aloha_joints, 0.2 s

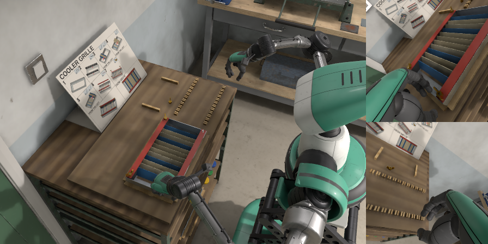R joints 117 75 -77 132 77 -100 72, 433 -262 191, -1 0 -100, 94 -35 -1, 22, tips 15 28 125, 24 65 125, 6 65 125, -10 40 66, -22 39 60. L joints 119 87 -101 121 88 -60 11, 480 294 88, 0 0 -100, -91 42 0, 32, tips 15 -23 125, 24 -70 126, 6 -70 125, -10 -40 66, -22 -39 59. Torso joints 203. Base. Camera 228 778 1080, 25 -61 -75, -92 -40 1
[2.077, 1.513, -1.768, 2.109, 1.541, -1.042, 0.197, 0.34, 0.015, -0.023, 0.125, 0.024, -0.070, 0.126, 0.006, -0.070, 0.125, -0.010, -0.040, 0.066, -0.022, -0.039, 0.059, 2.034, 1.307, -1.342, 2.295, 1.338, -1.742, 1.253, 0.23, 0.015, 0.028, 0.125, 0.024, 0.065, 0.125, 0.006, 0.065, 0.125, -0.010, 0.040, 0.066, -0.022, 0.039, 0.060, 0.203, 0.000, 0.000, 0.000]

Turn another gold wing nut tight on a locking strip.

[2.059, 1.515, -1.777, 2.168, 1.436, -1.031, 0.346, 0.33, 0.015, -0.023, 0.124, 0.023, -0.071, 0.126, 0.006, -0.070, 0.125, -0.010, -0.040, 0.066, -0.021, -0.039, 0.059, 2.034, 1.308, -1.342, 2.295, 1.338, -1.741, 1.252, 0.23, 0.015, 0.028, 0.125, 0.024, 0.065, 0.125, 0.007, 0.065, 0.125, -0.010, 0.040, 0.066, -0.021, 0.039, 0.060, 0.203, 0.000, 0.000, 0.000]
